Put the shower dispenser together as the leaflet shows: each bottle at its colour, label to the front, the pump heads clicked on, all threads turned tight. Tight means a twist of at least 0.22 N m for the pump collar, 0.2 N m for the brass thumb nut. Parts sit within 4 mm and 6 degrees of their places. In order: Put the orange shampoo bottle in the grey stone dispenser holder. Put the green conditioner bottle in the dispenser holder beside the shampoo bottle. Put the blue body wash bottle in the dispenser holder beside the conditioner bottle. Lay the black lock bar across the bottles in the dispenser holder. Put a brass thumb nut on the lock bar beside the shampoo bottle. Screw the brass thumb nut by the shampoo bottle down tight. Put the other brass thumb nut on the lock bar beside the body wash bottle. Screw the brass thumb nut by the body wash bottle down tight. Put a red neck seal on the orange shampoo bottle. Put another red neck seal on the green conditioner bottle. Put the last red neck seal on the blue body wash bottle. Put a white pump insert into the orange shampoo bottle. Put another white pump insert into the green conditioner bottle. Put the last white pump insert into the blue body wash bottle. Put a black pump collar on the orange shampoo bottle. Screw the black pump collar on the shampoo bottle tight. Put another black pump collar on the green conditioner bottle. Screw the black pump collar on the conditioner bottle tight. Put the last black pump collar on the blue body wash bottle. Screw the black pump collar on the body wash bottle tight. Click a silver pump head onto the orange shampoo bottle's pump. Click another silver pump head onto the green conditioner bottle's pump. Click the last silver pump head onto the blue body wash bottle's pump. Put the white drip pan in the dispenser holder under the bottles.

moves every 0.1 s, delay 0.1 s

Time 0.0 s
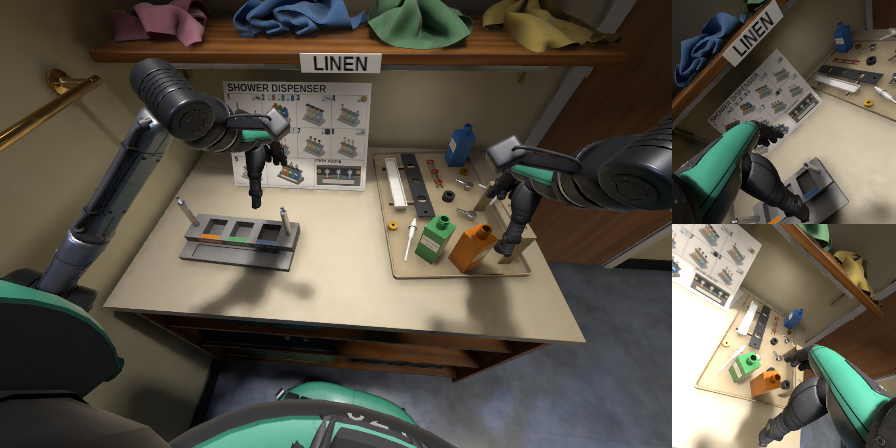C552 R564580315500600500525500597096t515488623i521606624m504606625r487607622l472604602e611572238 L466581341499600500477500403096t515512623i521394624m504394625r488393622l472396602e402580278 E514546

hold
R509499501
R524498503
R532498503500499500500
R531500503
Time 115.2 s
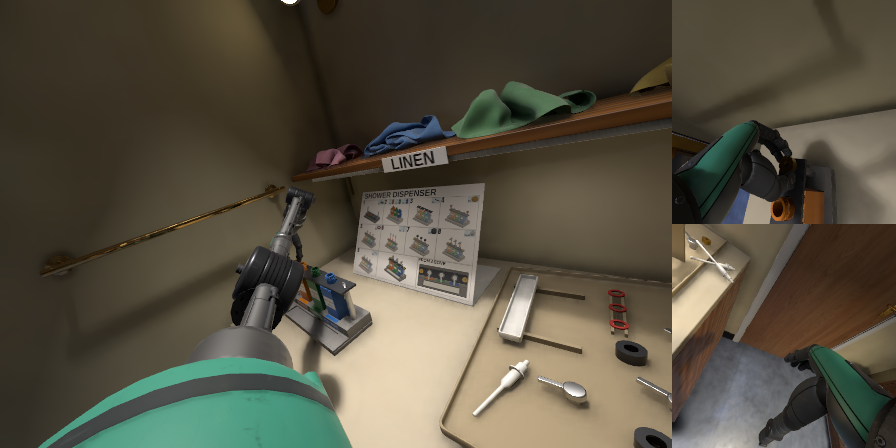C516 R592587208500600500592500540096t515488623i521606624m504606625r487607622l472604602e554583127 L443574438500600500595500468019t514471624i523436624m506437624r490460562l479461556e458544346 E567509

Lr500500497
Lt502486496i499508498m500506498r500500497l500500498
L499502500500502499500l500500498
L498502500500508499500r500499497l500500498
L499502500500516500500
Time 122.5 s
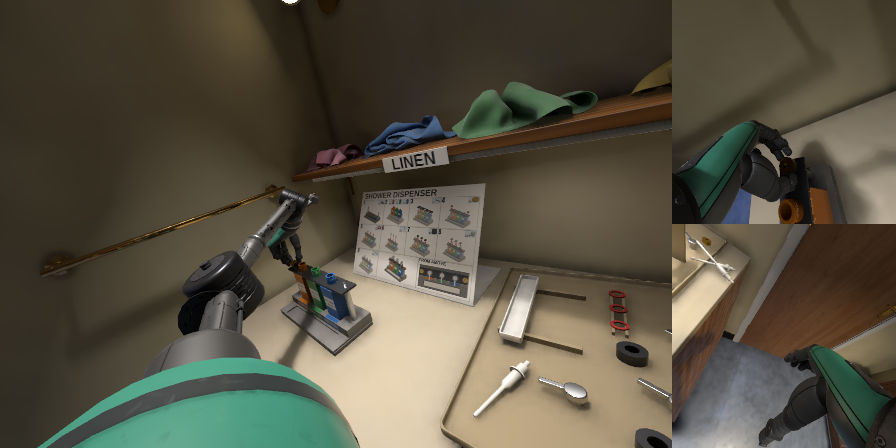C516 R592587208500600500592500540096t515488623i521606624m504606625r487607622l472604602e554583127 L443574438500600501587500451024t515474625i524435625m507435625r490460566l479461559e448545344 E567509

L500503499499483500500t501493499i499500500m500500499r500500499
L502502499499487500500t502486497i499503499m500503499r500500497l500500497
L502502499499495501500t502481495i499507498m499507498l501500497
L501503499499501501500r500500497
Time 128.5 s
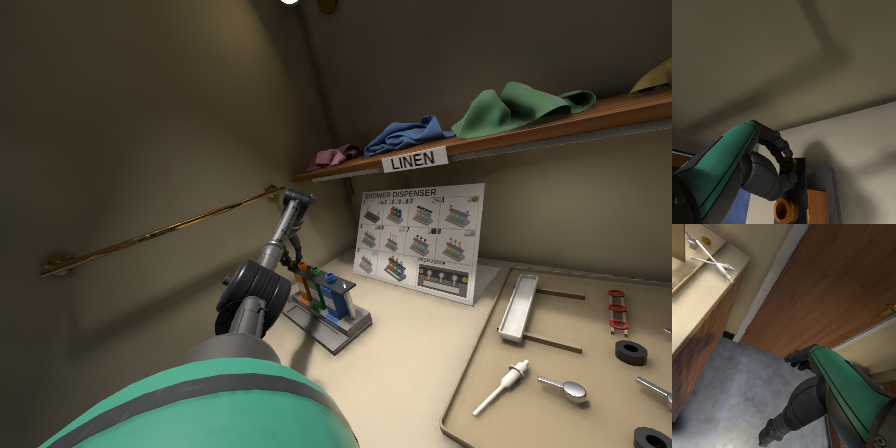C516 R592587208500600500592500540096t515488623i521606624m504606625r487607622l472604602e554583127 L442575438500600500589500455018t517471624i524437625m506439623r490457556l478458551e449547345 E567509

L502501501500513500500
L502502500499514499500
L501502499499520498500
L502502500499528499500
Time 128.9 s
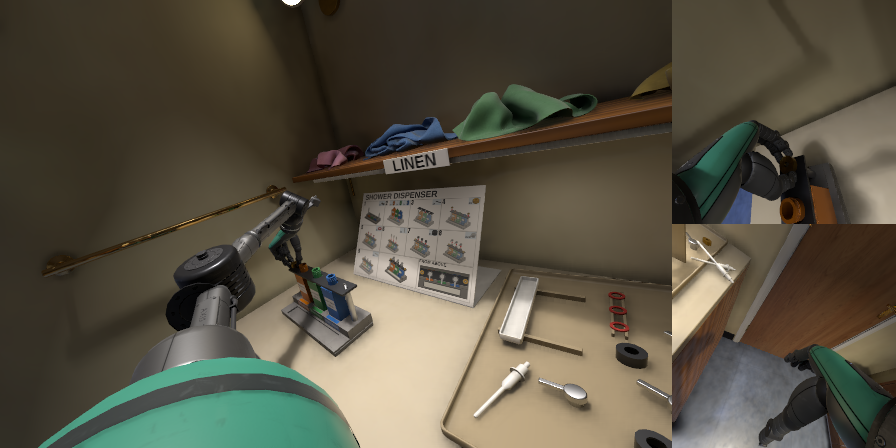C516 R593588208500600500592500540096t515488623i521606624m504606625r487607622l472604602e554583127 L443575438499600500578500437018t515470624i524437625m506437624r490457556l478458551e438534340 E567509

L500502499500535499500
L501502499500540499500t503485496
L501502499500538499500t503477492i498515495m500509497
L501502500500531499500t504469487i497520493m499513495
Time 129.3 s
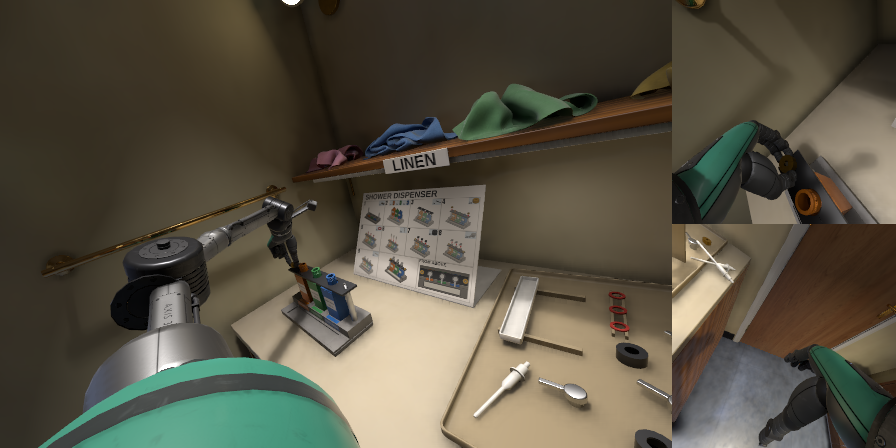C516 R593588208500600500592500540096t515488623i521606624m504606625r487607622l472604602e554583127 L443575438500600500537500407017t516469624i524436625m506437624r490457556l478458551e428527333 E567509

L502502500500524499500t503468486i496521492m499514494
L502502500500521500500
L502501500500521500500
L501501500500521500500
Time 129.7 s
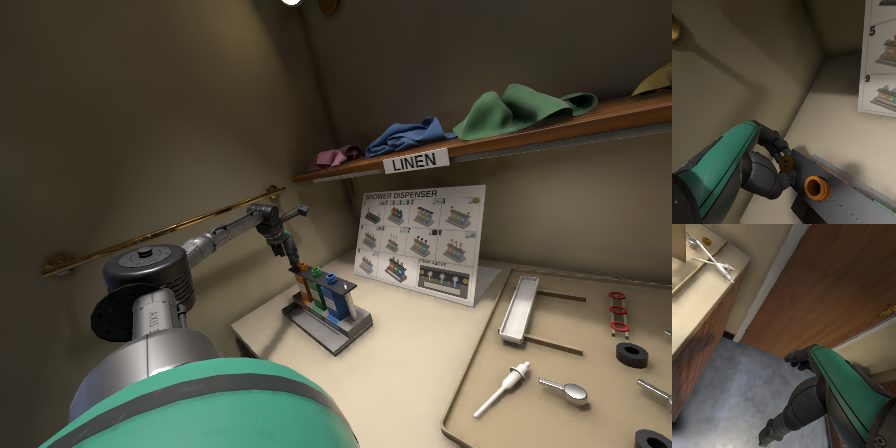C516 R593588208500600500592500540096t515488623i521606624m504606625r487607622l472604602e554583127 L443575438500600500506500400016t516468624i523436625m505438624r490457556l478458551e425528331 E567509

L502501500500521499500
L502501500500521499500
L502501500500521500500
L502500500500521500500
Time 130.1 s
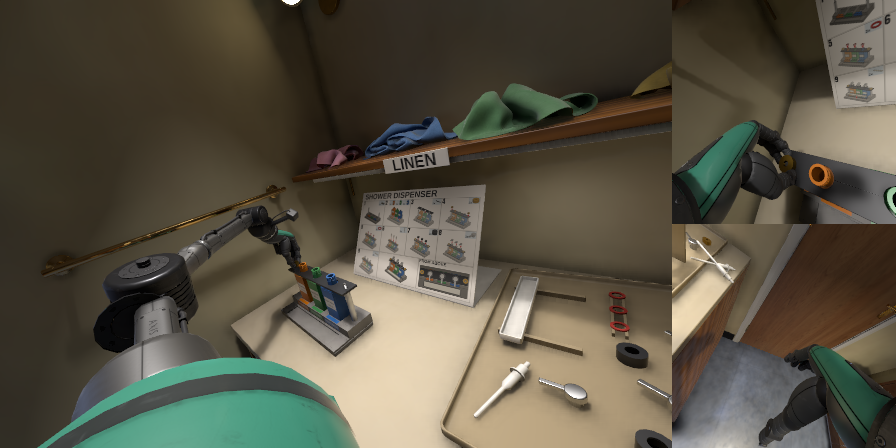C516 R593588208500600500592500540096t515488623i521606624m504606625r487607622l472604602e554583127 L443576438500600500474500403016t517469624i523436625m505438624r490457556l478458551e424532332 E567509

L502500500500521500500
L502500500500522500500t501468486i498521492
L502500500501522500500
L502499500501521500500
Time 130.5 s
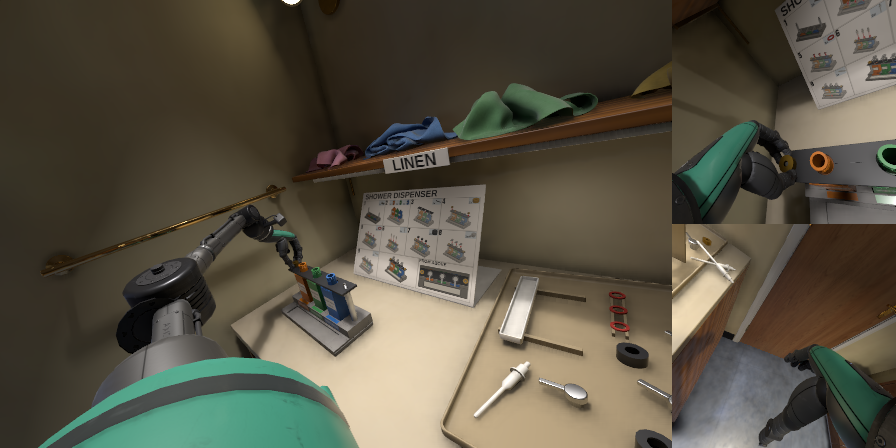C516 R593588208500600500592500540096t515488623i521606624m504606625r487607622l472604602e554583127 L443576438500600500447500415016t517469624i524437625m505439624r490457556l478458551e429536335 E567509

L502499500500517500500
L502500499499510499500
hold
L502500499500501500500
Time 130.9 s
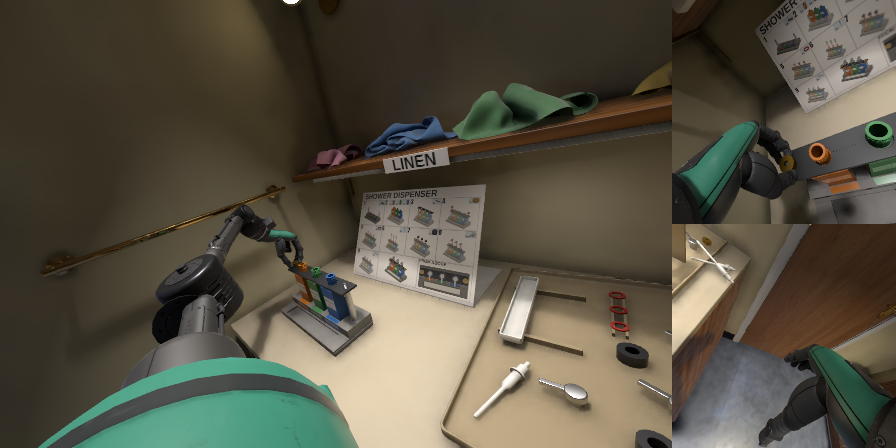C516 R593588208500600500592500540096t515488623i521606624m504606625r487607622l472604602e554583126 L443576438500600500438500422016t518469624i524437625m504439624r490457556l478458551e435539339 E567509

Lt498468486
hold
Lt498474490i497517494m501509496
Lt499490497i499506498m501504499
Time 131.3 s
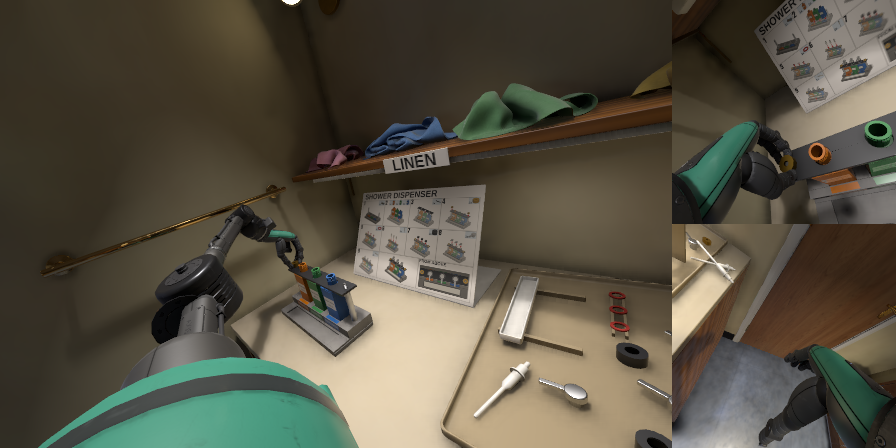C516 R593588208500600500592500540096t515488623i521606624m504606625r487607622l472604602e554583127 L443576438500600500438500422017t518470624i524436625m505439624r490457556l478458551e435538339 E567509

Lt501500500i500499500m500499500
Lt500501500i500499500
Lt500501500i500498500m500498500
Lt500502500i500498500m500498500
Lt500505500i500495500m500495500r500501501l500500501
Lt499508500i500494500m501490500r500502504l501502503
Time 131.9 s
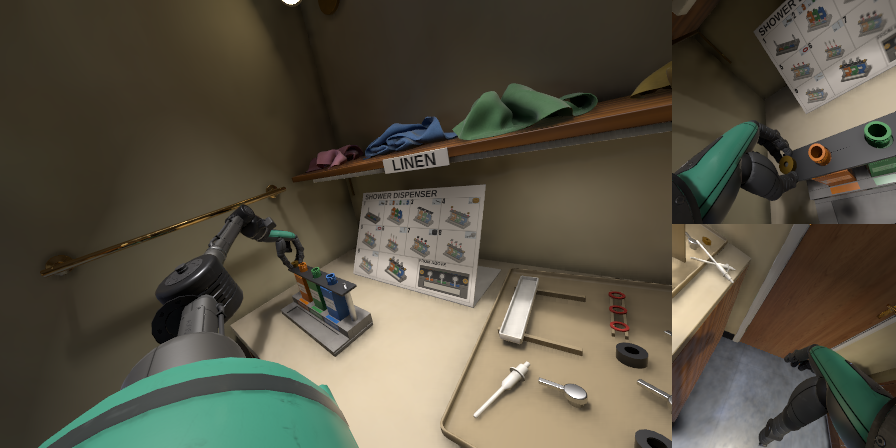C516 R593588208500600500592500540096t515488623i521606624m504606625r487607622l472604602e554583127 L443576438500600500437500422023t517473624i524434625m504436624r490457556l478458551e435539339 E567509

Lt498508500m501491501r500501503l500501503
Lt497507500m501496501r500501506l501502505
Lt498501500l500501503
Lt499498500m501501500r500500504
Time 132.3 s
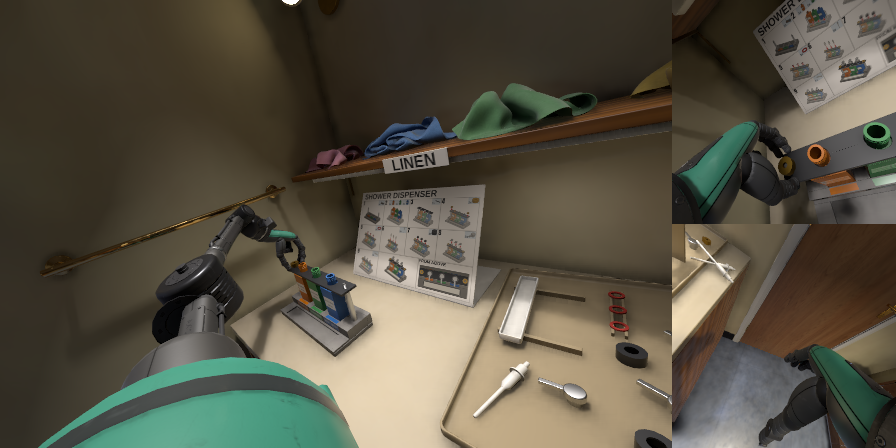C516 R593588208500600500592500540096t515488623i521606624m504606625r487607622l472604602e554583127 L443576438500600500437500422038t515481624i524428625m505427625r490459561l478460556e435539339 E567509

Lr500500502l500500502
Lr500500502
hold
Ll501500501
Lr500501501l501500501
L500499500
L499493500l500500501
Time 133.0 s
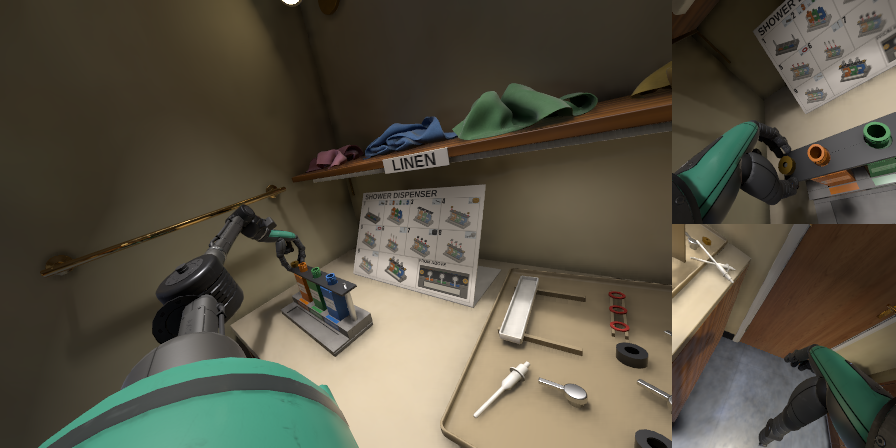C516 R593588208500600500592500540096t515488623i521606624m504606625r487607622l472604602e554583127 L443576438500600500437500422036t515479624i524428625m506428625r490460566l479461559e435539339 E567509

L498486501
L498482501501500500500
L499486500e510499504
L499491500e507500503
